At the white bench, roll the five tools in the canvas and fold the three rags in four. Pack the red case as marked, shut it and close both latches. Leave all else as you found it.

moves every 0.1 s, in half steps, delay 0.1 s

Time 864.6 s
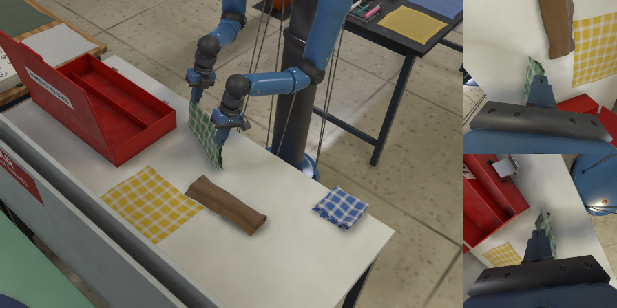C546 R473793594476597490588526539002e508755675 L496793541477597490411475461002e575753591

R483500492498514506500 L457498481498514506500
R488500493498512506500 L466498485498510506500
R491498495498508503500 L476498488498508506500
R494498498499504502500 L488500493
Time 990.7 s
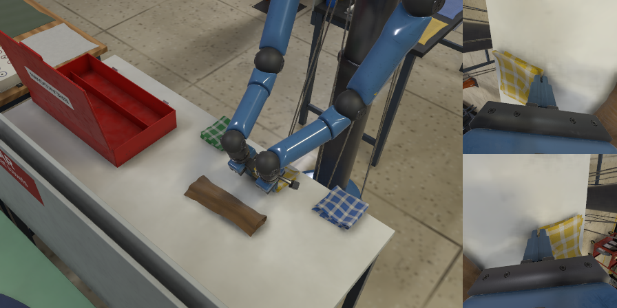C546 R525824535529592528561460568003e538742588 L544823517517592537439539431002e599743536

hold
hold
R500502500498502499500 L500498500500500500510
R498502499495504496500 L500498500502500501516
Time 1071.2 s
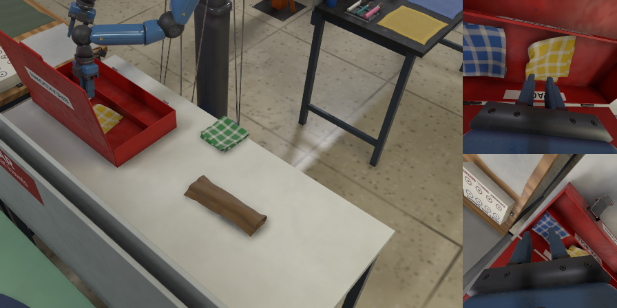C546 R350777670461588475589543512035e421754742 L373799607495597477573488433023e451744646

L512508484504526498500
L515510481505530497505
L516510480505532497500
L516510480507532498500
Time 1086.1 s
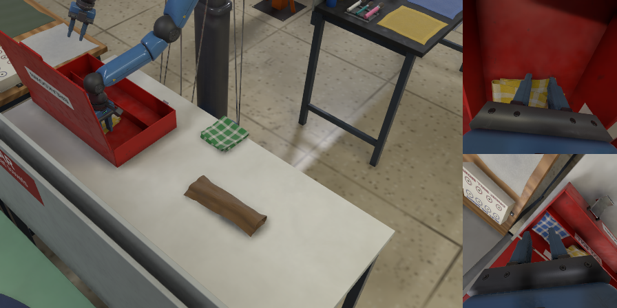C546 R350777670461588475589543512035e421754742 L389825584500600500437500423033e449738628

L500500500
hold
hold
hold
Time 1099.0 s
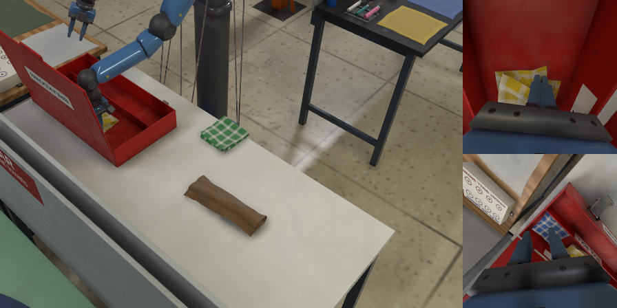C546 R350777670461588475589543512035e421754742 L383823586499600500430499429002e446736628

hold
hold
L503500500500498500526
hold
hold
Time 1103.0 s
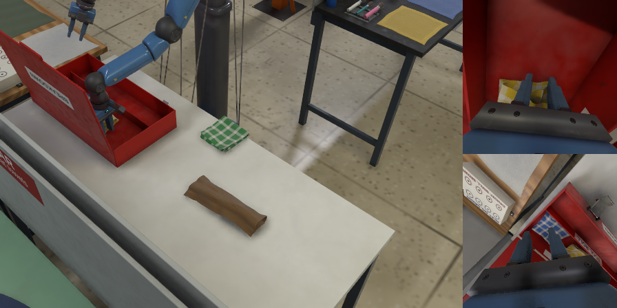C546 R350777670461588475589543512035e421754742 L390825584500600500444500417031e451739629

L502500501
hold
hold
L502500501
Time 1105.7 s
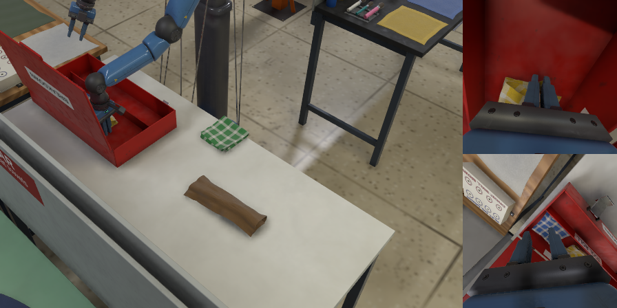C546 R350777670461588475589543512035e421754742 L390825584499600500444499417010e451739629

hold
L502506501500500497497
L502506501500500497497
hold
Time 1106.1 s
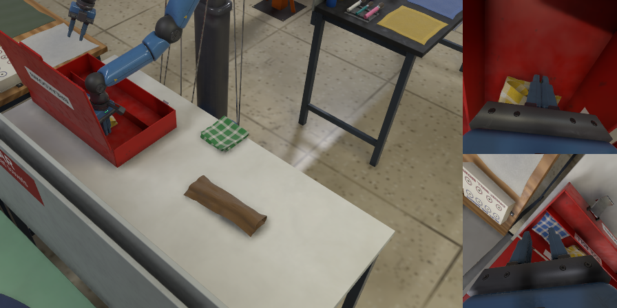C546 R350777670461588475589543512035e421754742 L390825584500600500444499417005e450739629

hold
L503506500500500500495
hold
L503506502
hold
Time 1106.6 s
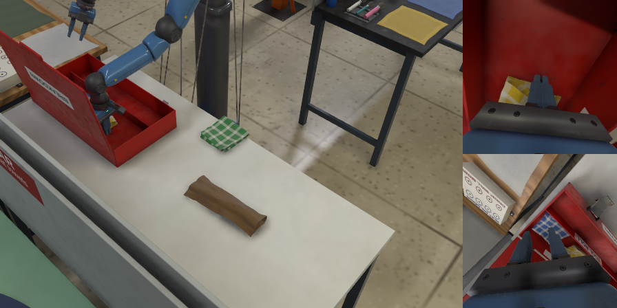C546 R350777670461588475589543512035e421754742 L390825584499600500444499417003e451739629

hold
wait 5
L500498500
L500494500
L497488500499502502500
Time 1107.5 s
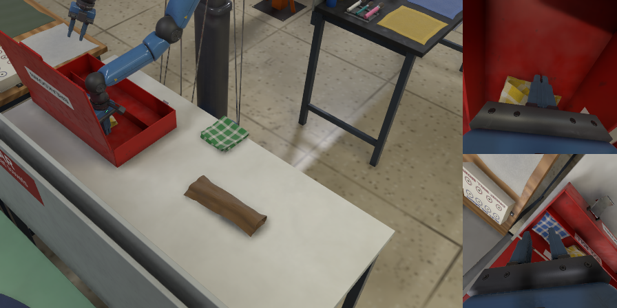C546 R350777670461588475589543512035e421754742 L390825584500600500444499417003e451739629

L494484501499504502500
L490486500496506502500
L485490496495510503500
L482492493495514503500
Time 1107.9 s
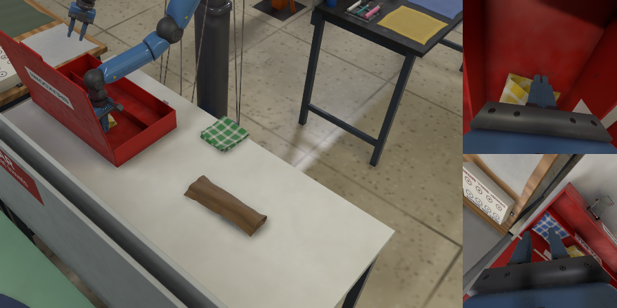C546 R350777670461588475589543512035e421754742 L388822584498600497441497419003e451740630

L481492492495514503500
L481498492495512503500
L483502492496512505500
L485504490496510505500
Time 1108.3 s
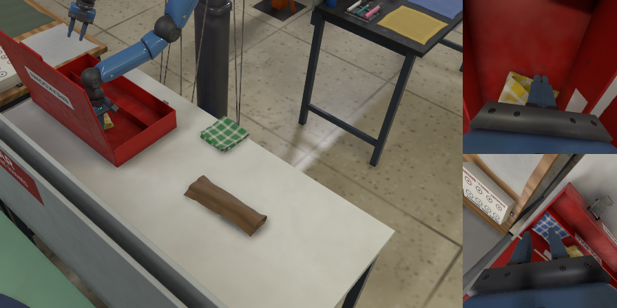C546 R350777670461588475589543512035e421754742 L384821582495600494433492426003e450739630

L488506493498510503500
L489506494498508503500
L492504494498506503500
L495502496
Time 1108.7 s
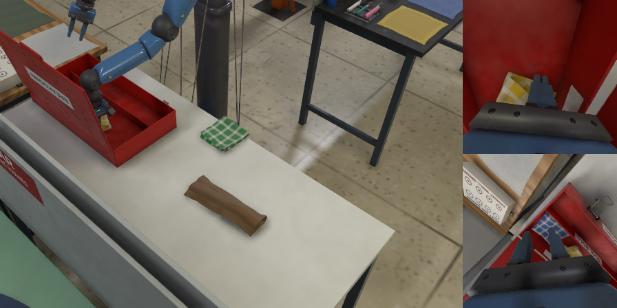C546 R350777670461588475589543512035e421754742 L381823581492599492429489431003e448737628

hold
hold
L500494503500502500500
L499488504501502498500
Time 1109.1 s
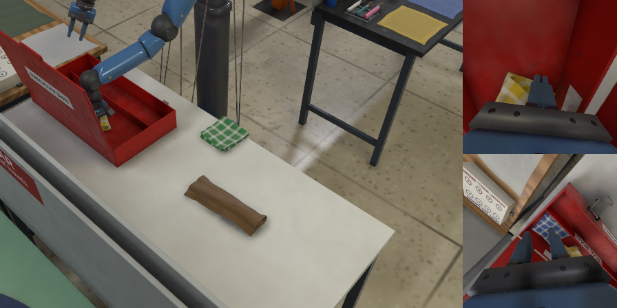C546 R350777670461589475589543512035e421754742 L381823581492599492428489431003e447737628

L501482506
L499478507501502498500
L498478509502504497500
L497476507
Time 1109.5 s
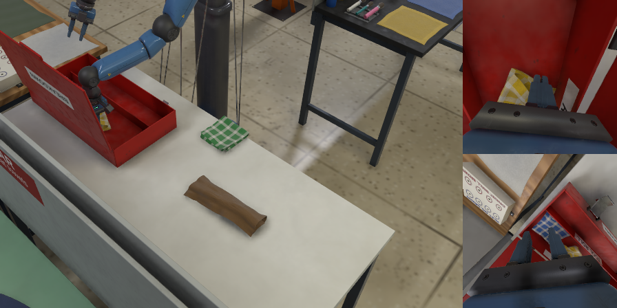C546 R350777670461589475589543512035e421754742 L381819582493600493427490433003e448738629

L497476507501502498500
L500480510502504497500
L498480512502504497500
L497480513
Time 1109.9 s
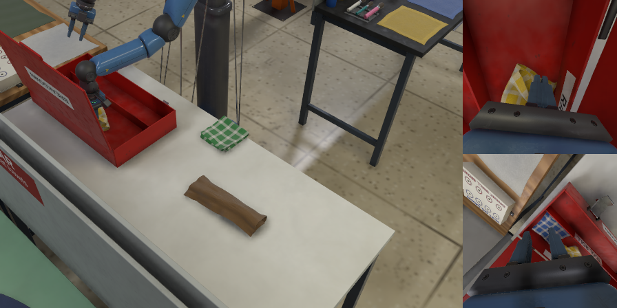C546 R350777670461588475589543512035e421754742 L380814584494600495425493434003e448738630

L499482514501504498500
L499482514502504497500
L497482513502504497500
L498484512
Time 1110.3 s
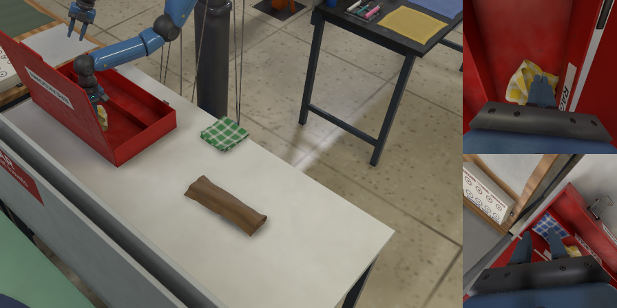C546 R350777670461588475589543512035e421754742 L379809587496600496424495436003e449739631

L498486509501502498500
L498490509501502498500
hold
hold
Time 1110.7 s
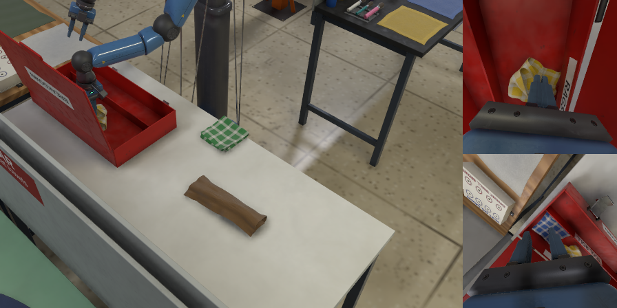C546 R350777670461588475589543512035e421754742 L379807589497600497422496437003e448739632

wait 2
L500498500
L502488501499500502500
L505468504496498505500
L508448509493496509500
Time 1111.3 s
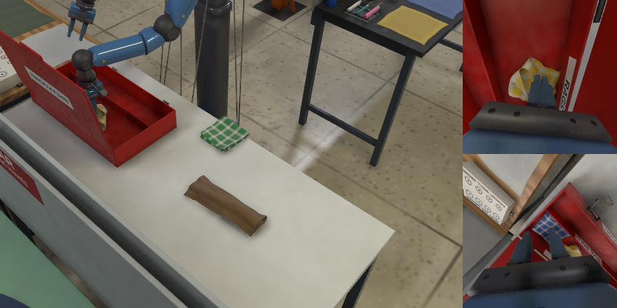C546 R350777670461589475589543512035e421754742 L379805589496600496423495437003e449740633

L511434512490496512500
L514426511489494514500
L514422508489494514500
L515422504486494514500
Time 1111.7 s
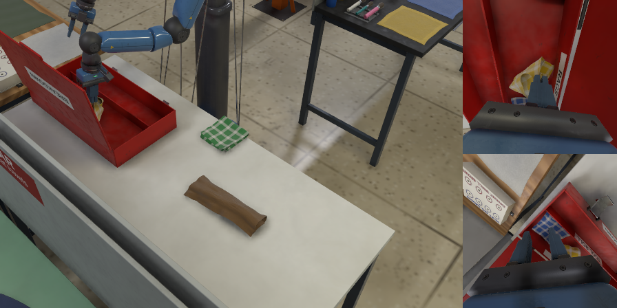C546 R350777670461588475589543512035e421754742 L382790591486598488427482435003e456745638

L517422498483492518500
L518422494482492519500
L517420491481492518500
L520420491481492518500
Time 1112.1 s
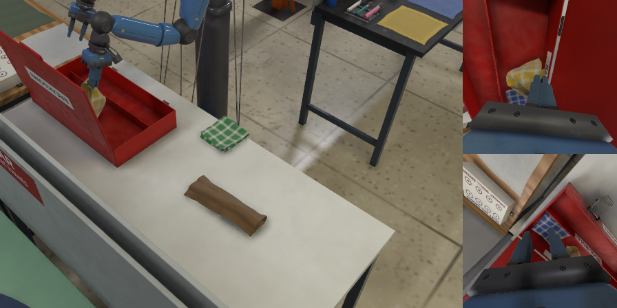C546 R350777670461589475589543512035e421754742 L385772590474593474434464434003e463749642

L519422492481492518500
L523424487482494516500
L532428479485498516500
L538434474486500514500
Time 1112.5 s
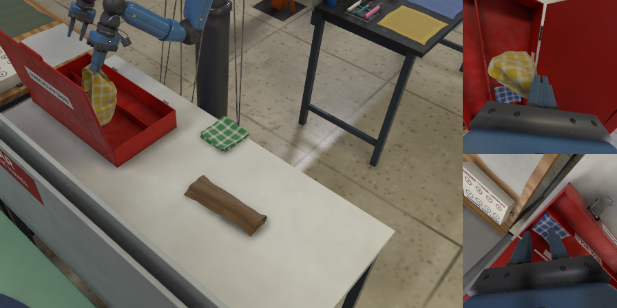C546 R350777670461588475589543512035e421754742 L391754588464584460443446438003e467750645

L538434472486498512500
L538434472486498512500
L540434473487500513500
L541438471488500511500
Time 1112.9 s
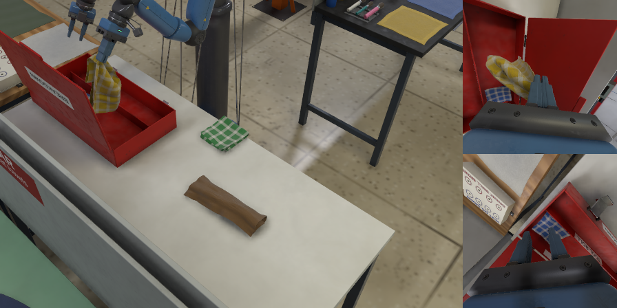C546 R350777670461588475589543512035e421754742 L399740582456576452449435444003e471751644

L545446467488498508500
L552458460489496507500
L557472454493494505500
L560480451495492503500
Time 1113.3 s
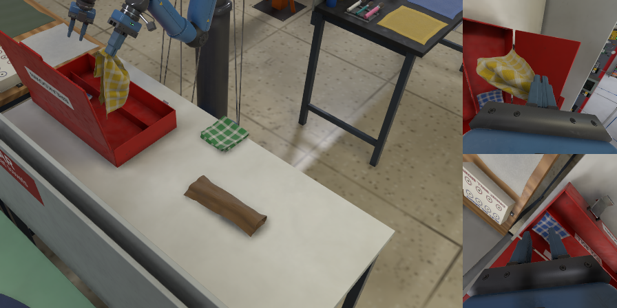C546 R350777670461588475589543512035e421754742 L410729574452569445455427448003e473751641

L563480450495490503500
L563482450495490503500
L563482450495492503500
L559480452495492503500
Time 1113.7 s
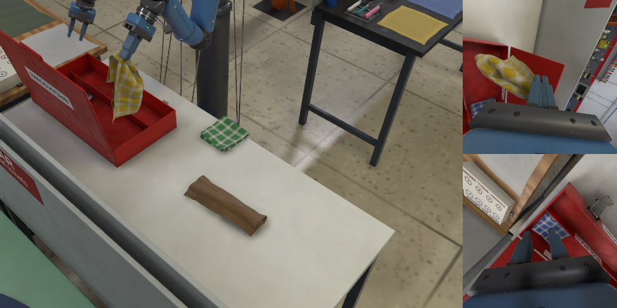C546 R350777670461588475589543512035e421754742 L424725563454566440460424448003e477751637

L556482455498492503500
L548486462498492503500
L538488469496494502500
L525492479
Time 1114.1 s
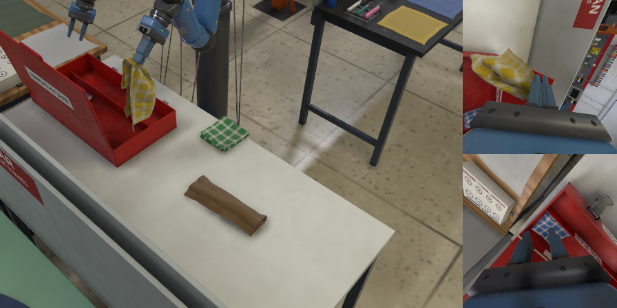C546 R350777670461588475589543512035e421754742 L436721553456563436465422448003e480750633

L512496492
L503498500500498500500
hold
hold
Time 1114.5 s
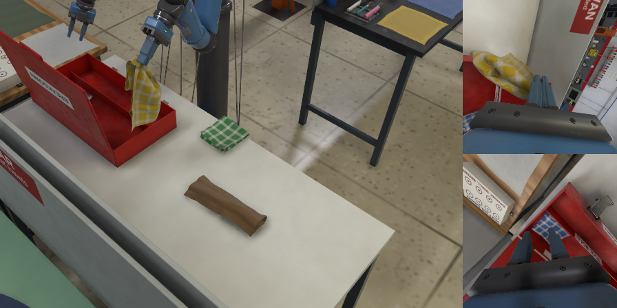C546 R350777670461588475589543512035e421754742 L438721551457563435465422448003e481750631

hold
hold
hold
hold
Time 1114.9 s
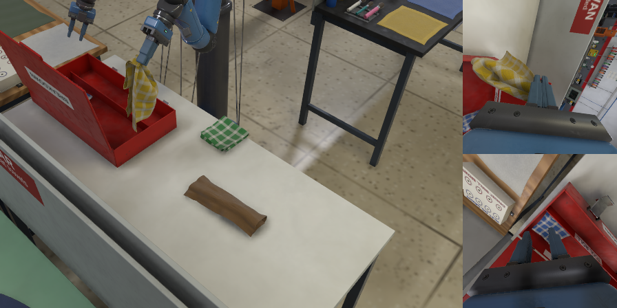C546 R350777670461588475589543512035e421754742 L438721551457563435465422448003e480750631

L499498502499500502500
hold
hold
hold
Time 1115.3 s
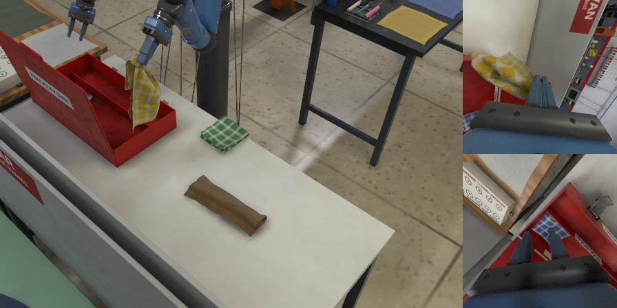C546 R350777670461588475589543512035e421754742 L438720551457562435466422448003e481750631

hold
hold
hold
hold
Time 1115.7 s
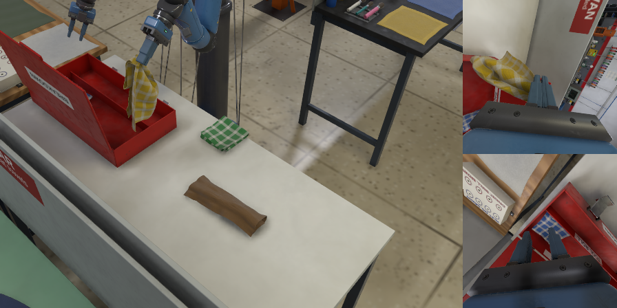C546 R350777670461588475589543512035e421754742 L438720551457562435466422448003e481750631

hold
hold
hold
hold
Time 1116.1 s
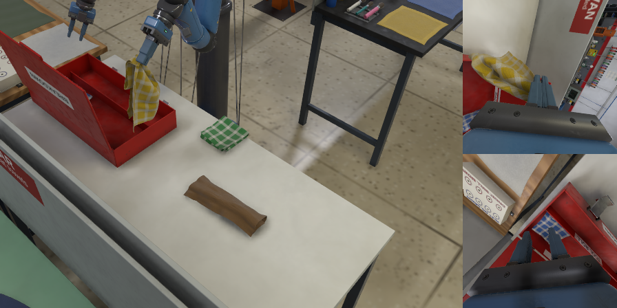C546 R350777670461588475589543512035e421754742 L438720551457562435466422448003e481750631

hold
hold
hold
hold
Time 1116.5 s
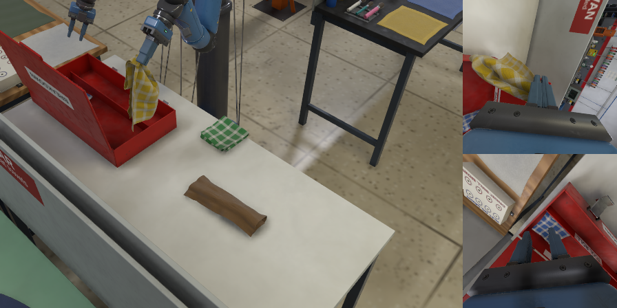C546 R350777670461588475589543512035e421754742 L438720551457562435466422448003e481750631

hold
hold
hold
hold
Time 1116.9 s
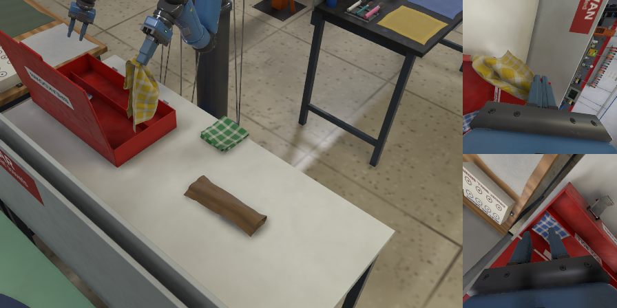C546 R350777670461588475589543512035e421754742 L438720551457562435466422448003e481750631

hold
hold
hold
hold
hold
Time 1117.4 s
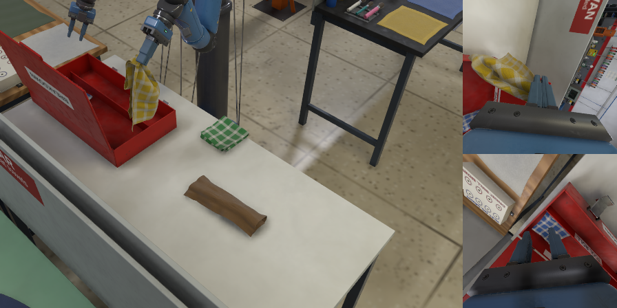C546 R350777670461588475589543512035e421754742 L438720551457562435466422448003e481750631

hold
hold
hold
hold
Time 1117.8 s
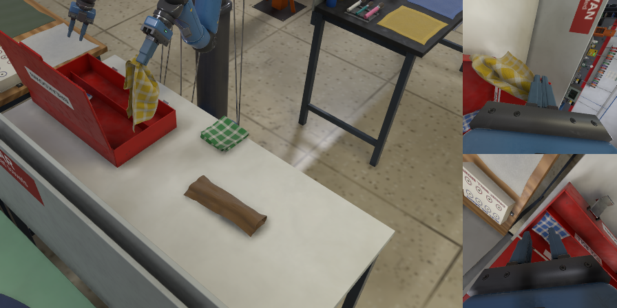C546 R350777670461588475589543512035e421754742 L438720551457562435466422448003e481750631

hold
B500501500
B500504500
B499507500
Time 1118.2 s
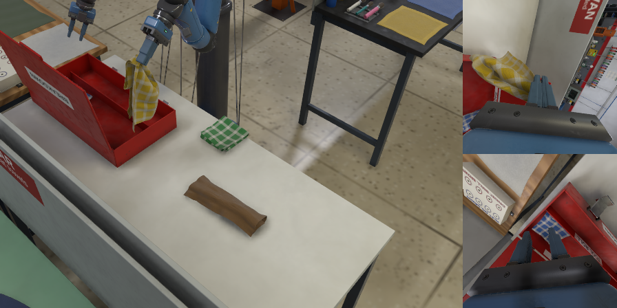C546 R350777670461588475589543512035e421754742 L438720551457562435466422448003e481750631

B499510500
B499513500
L504500498 B499517500
B498520500
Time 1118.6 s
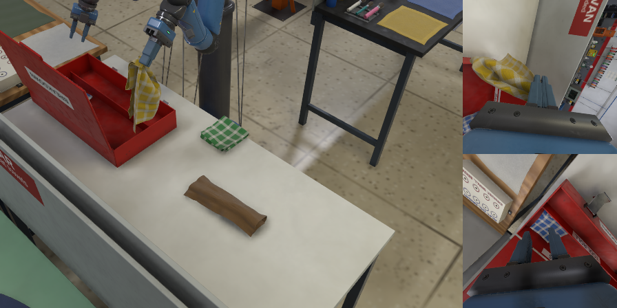C546 R353777668461589475589543512035e424754739 L441720549457562435466421448003e484750629

B498523500
B498525500
B498528500
B497531500
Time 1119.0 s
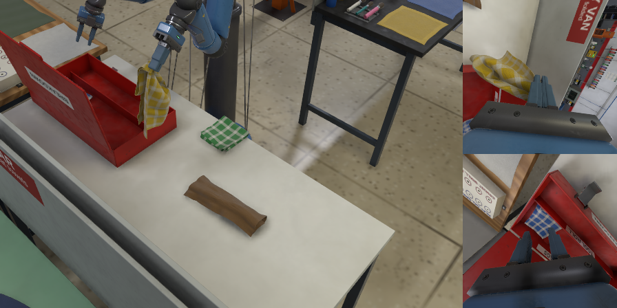C546 R361777662461589475589543512035e432754733 L449720543457562435466422448003e492750623

B497534500
B497536499
B497538499
B496541500
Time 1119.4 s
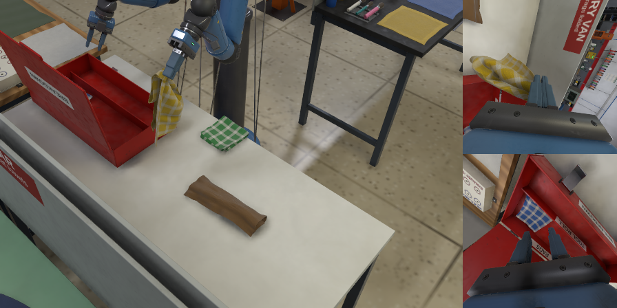C546 R373777653461589475589543512035e444754724 L461720534457562435466422448003e504750614

B496543500
B496545500
B496547500
B496549500
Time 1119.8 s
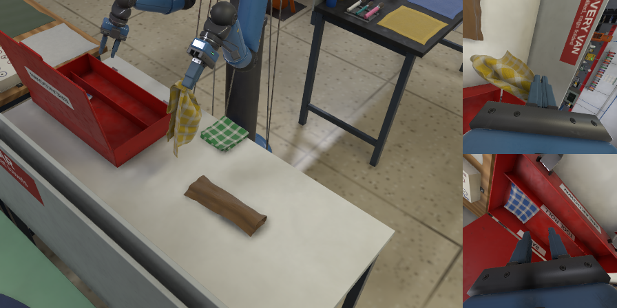C546 R388777641461589475589543512035e459754713 L476720522457562435466422448003e519750602

B496551500
B496552500
B495553499
B495554499
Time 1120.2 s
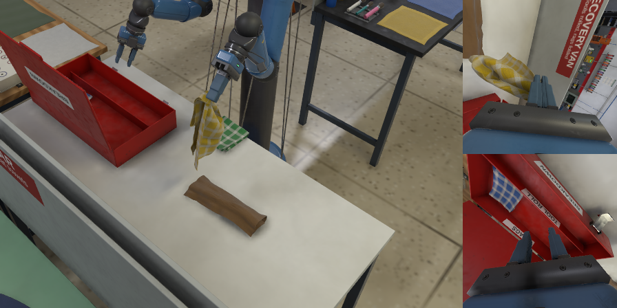C546 R406777627461588475589543512035e478754699 L494720508457562435466422448003e537750588

B495556500
B496557500
B495557500
B495557500
